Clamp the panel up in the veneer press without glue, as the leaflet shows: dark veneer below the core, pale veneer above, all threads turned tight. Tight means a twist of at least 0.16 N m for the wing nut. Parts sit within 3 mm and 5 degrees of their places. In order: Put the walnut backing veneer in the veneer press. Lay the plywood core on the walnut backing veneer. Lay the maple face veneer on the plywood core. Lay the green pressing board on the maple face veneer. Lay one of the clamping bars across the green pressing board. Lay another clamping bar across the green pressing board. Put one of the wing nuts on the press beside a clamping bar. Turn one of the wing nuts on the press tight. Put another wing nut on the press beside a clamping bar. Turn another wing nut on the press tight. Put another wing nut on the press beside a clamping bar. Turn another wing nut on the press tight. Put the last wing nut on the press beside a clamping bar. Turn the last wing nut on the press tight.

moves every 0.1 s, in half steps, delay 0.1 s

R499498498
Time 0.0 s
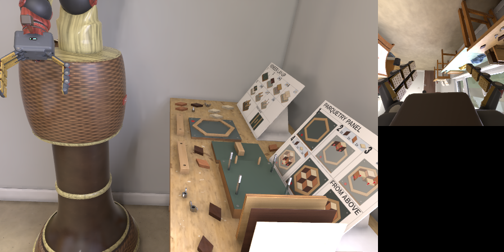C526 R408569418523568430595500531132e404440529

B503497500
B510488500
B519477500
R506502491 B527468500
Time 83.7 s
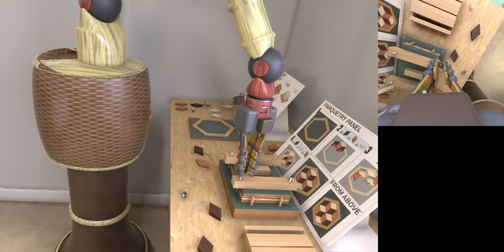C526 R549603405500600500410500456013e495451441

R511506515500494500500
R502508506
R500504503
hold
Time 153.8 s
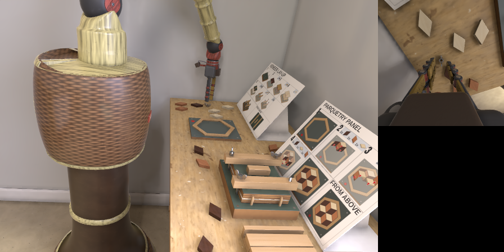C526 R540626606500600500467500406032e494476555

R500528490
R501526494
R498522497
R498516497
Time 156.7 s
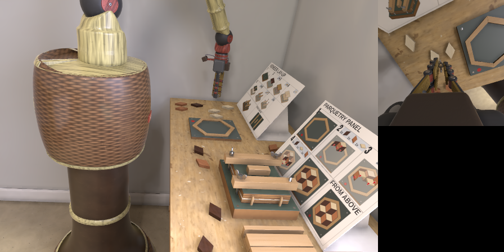C526 R547611579500600501472501404013e497458537

R526464393497492500500
R525470391497492500500
R527478390497494500500
R528482389497494500500
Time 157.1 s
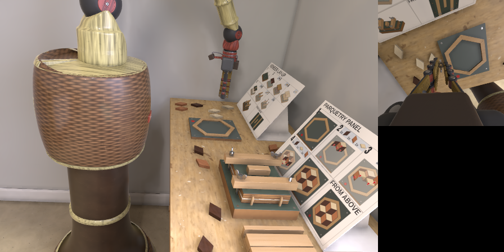C526 R553604557500600501477501403013e498450523

R528488389497492500500
R527492387497492500500
R525496388497494500500
R525496388499494498500
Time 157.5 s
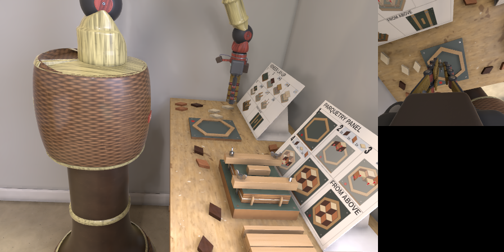C526 R559602534500600500482500402013e501447511

R528496389499492498500
R527496387497492500500
R527498387497494500500
R528498389497494500500
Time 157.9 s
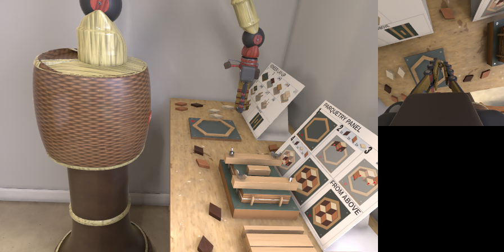C526 R565601510500600500487500401013e504447498

R528496389497492500500
R527496387497492500500
R527496387499494498500
R527498387499494498500
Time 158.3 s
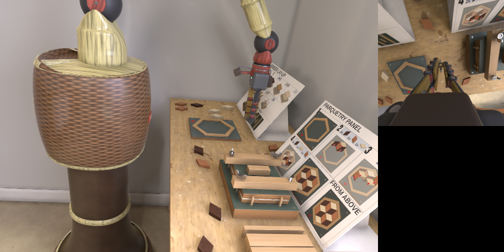C526 R571601487500600500492500400013e507448486

R527498387497492500500
R527496387497492500500
R528496389497494500500
R528496389499494498500
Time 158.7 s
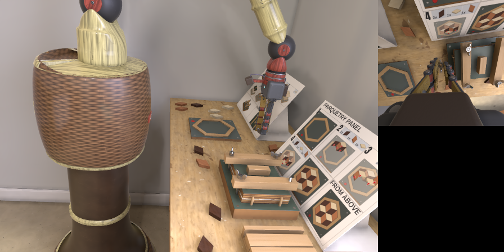C526 R577601464500600500497500400013e510451473

R527496390499492498500
R525496391497492500500
R524496396497494500500
R523496402497494500500
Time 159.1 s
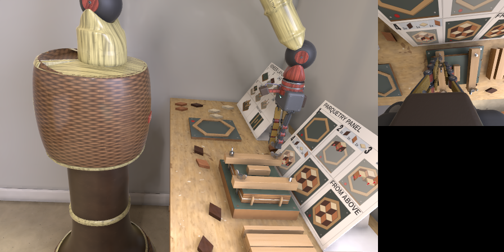C526 R583601441500600500503500400013e513456461

R521496413
R517498424499496498500
R513500439499496498500
R509506454497496500500
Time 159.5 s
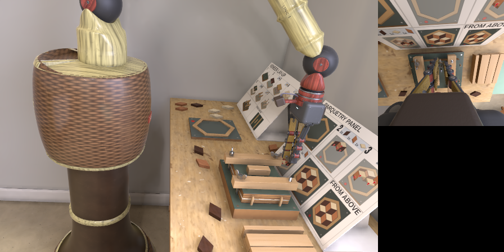C526 R588601421500600500506500400013e515461451

R507510473
R503512488
R499510496
R497504500
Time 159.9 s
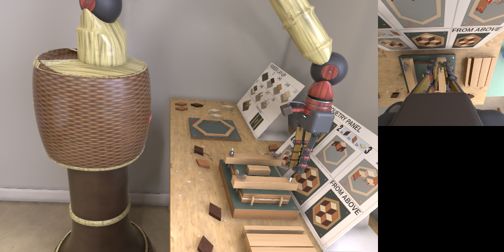C526 R590604414500600499508499400013e517465447

R497500500
hold
hold
hold
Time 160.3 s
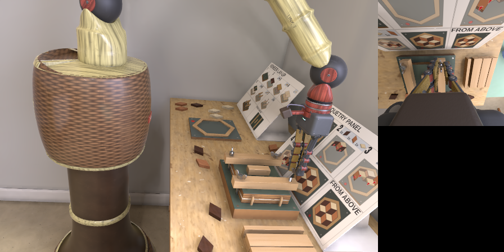C526 R590605414500600499508499400013e517466447

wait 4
R498496504
R497496507
hold
hold
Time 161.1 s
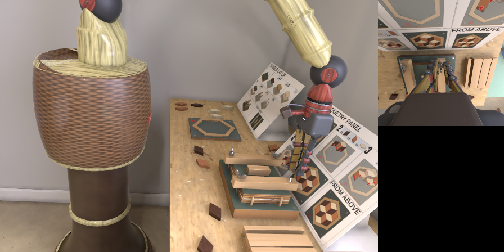C526 R590605414500600499508499400013e517466447

hold
R491498501502500499500
R486500501
R483500500503500500500
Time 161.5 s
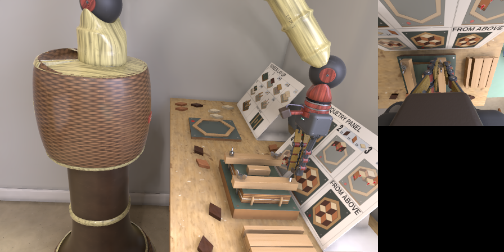C526 R589606414500600500508500400013e517466447

R486498501
R488502501
R491504501
R494504502
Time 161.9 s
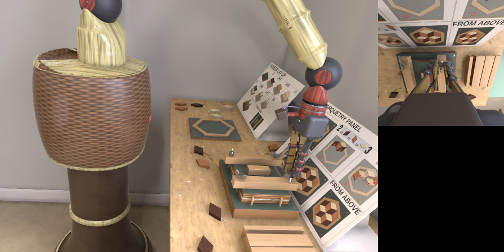C526 R587607414500600501508501400013e516466446

R497502502
R497502502
R500500503
R500502503
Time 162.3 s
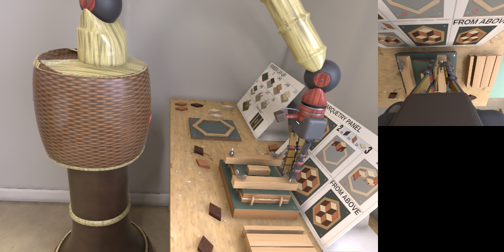C526 R586608414500600501508501400013e516466446

R498504501
R497508502
R497512502500506500500
R496514501500544500500
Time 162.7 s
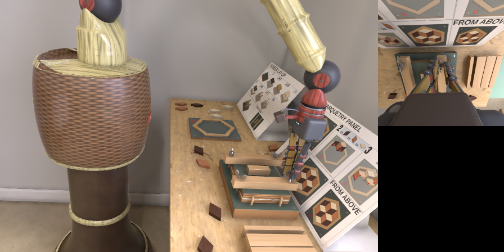C526 R587609414500600501507501400013e516467446

R496514501503586500500
R494514502503606500500
R490512503502610499500
R488512504502610499500
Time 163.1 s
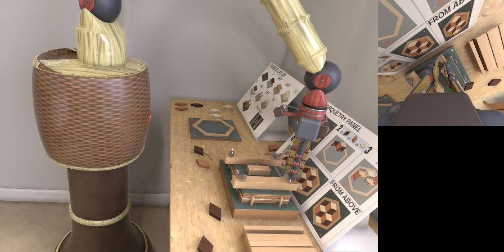C526 R587609413501600501450501414013e517468445

R487512507503604500500
R487512507501566502500
R490512507501526502500
R490512507
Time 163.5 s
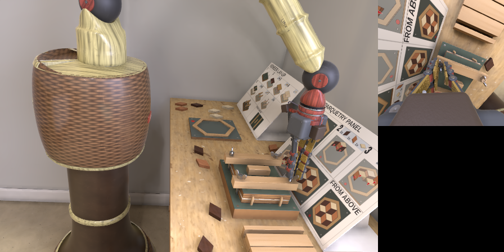C526 R587609413502600500410501456013e516467445

hold
R490512507501492502500
R490510507500456503500
R492510506500416503500
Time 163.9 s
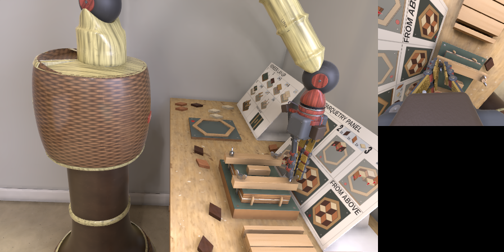C526 R587609413502600500412501452013e516467445

R494508505500394503500
R498506504501390502500
R499498506500390500500
R499496506498394501500
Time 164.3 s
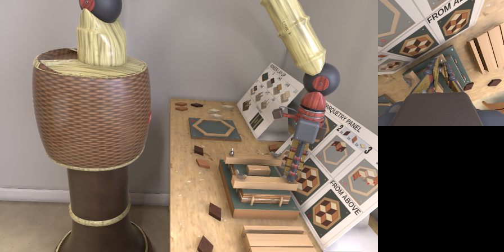C526 R586610413500600501468501405014e517468445

R499486506500414500500
R500476503502444499500
R506468501500478497500
R513464501499504496500
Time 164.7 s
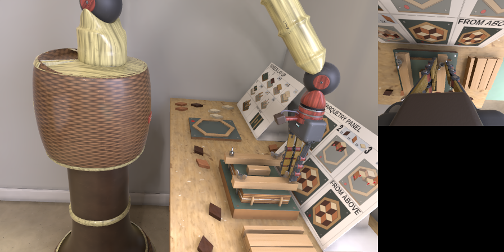C526 R586610414498600500517501401022e517467446

R521464502499514496500
R511484509499512498500
R509498506
R507498500
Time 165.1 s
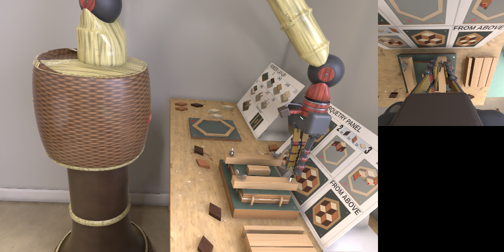C526 R589605415500600499509499400013e517465447

R503496498502500499500
hold
R497496502
hold
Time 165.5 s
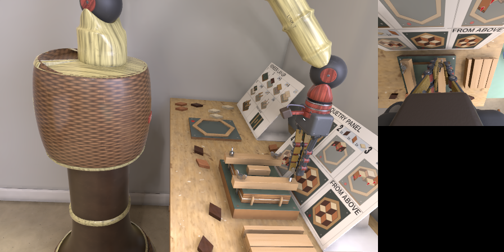C526 R590605414500600500509500400013e517466447

hold
hold
hold
R492496499502502499500
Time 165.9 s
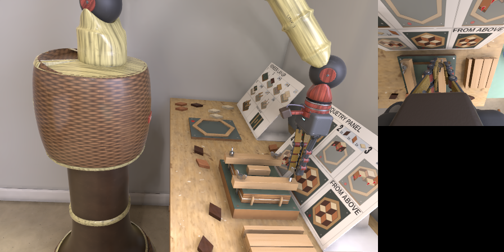C526 R590606414500600500509500400013e517466447

R486496498505502496500
R483498497505500494500
R482498498505500494500
R487500499505500496500
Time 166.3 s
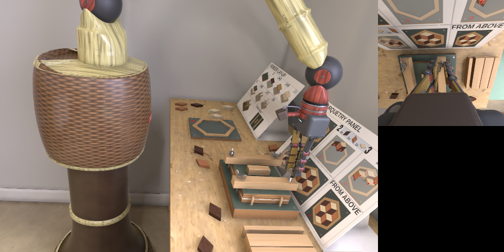C526 R588606414503600503508502400013e515465445

R493502500
R497504502
R498502504
R497502502
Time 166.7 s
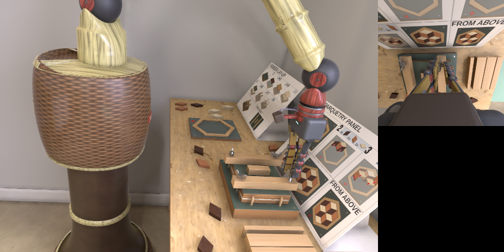C526 R587607413504600505508504400013e514465444

R497502502
R497502502
R498502501
R498506501
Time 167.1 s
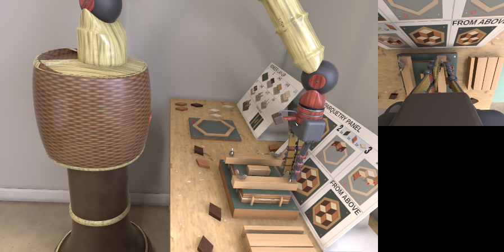C526 R587608413504600505508504400013e515466444

R498510501500506500500
R497504502499544498500
R497502502500586497500
R497502502502606499500
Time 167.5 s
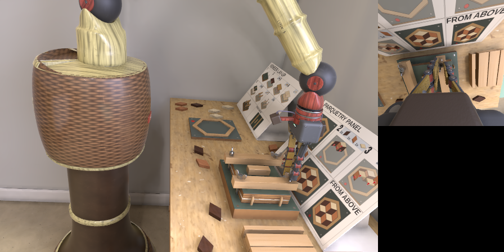C526 R586609413506600503487504401013e515466444

R495502504503610500500
R495502504502610499500
R494502502502602499500
R494502502502566499500
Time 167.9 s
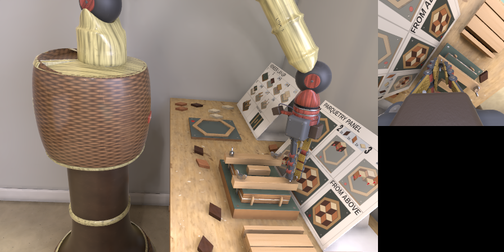C526 R586609413506600498420504440013e515465446

R494502502502526499500
hold
hold
R494502502500500500510
hold
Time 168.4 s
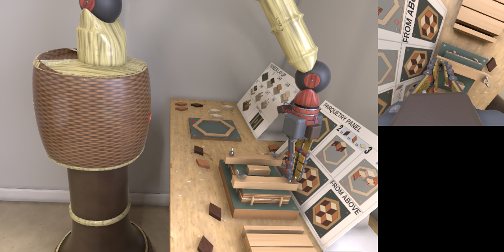C526 R586609414506600497410504457013e515464446

hold
hold
hold
hold
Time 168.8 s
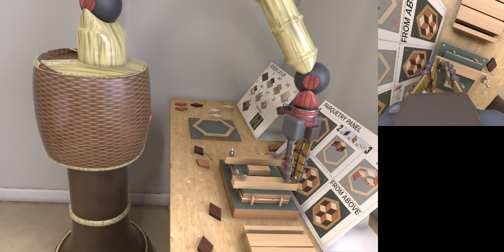C526 R586610413506600498410504457024e515465446

R500482503502500503500
R502460503504500509500
R496456491503500510477
R476478470
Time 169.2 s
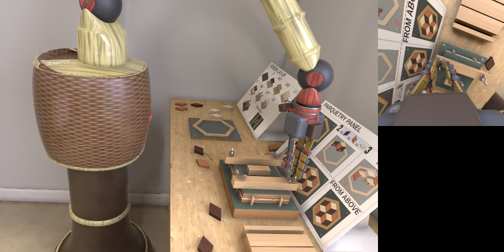C526 R586607414503600499410502457023e515464446

R465502466
R473512480
R487514502
R495512521
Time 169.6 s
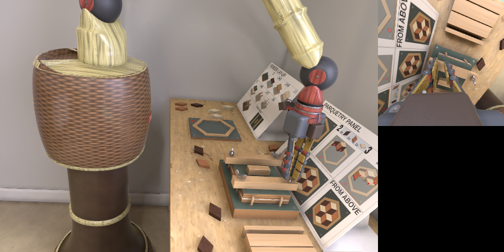C526 R581606408501600500410501457014e513463443

R492506540
R483498562500500500500
R491496563
R521496546
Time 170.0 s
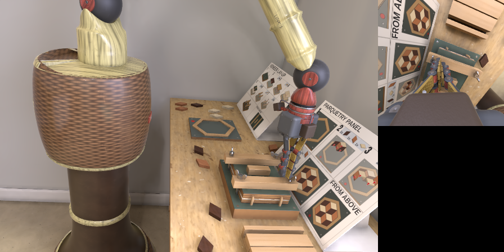C526 R580608415500600500410500457000e513462446

R550496521
R562498497
R557498474
R541496454
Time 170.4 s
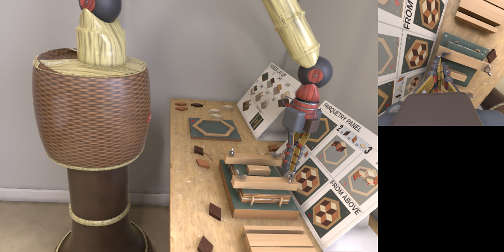C526 R587608421500600500410500457000e518465449

R515494442
R492494437
R470496445
R452498461
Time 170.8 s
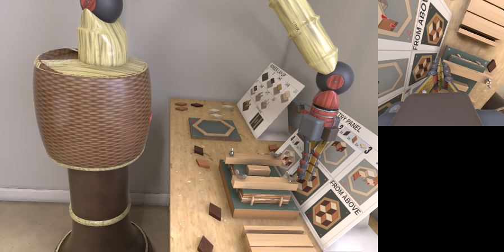C526 R593608410500600500410500457000e519470444

R447496494
R448498535
R457498568
R462498581
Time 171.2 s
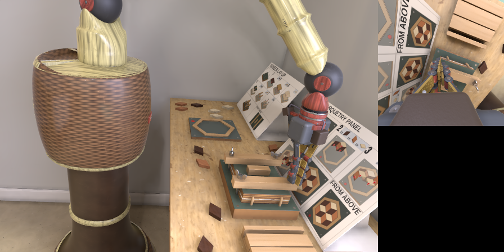C526 R583608407501600500410501457000e514465442

R488496573
R524496547
R551498520
R562500497
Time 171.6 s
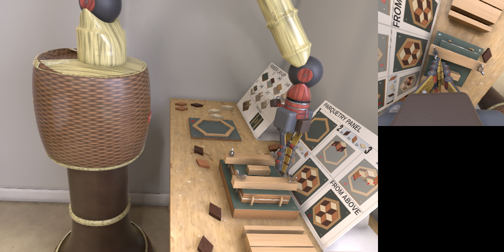C526 R581608421500600499410500457000e514462449

R557498476
R542496455
R517494441
R494494437
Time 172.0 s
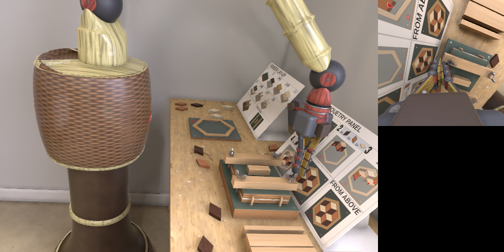C526 R592609416499600500410499457000e520469447

R470496445
R452496461
R447496494
R447498536
